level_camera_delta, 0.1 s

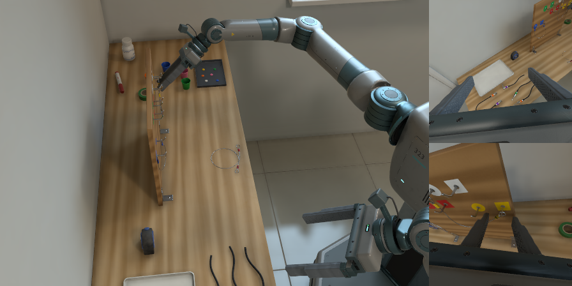R -184 1052 1237, -70 61 -36, -14 37 92, 54. L 184 842 485, -76 60 26, 38 8 92, 128. Base. Camera 1289, 0 74 67, 100 0 0

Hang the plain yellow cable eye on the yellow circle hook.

R526500499501500501500 L500500500
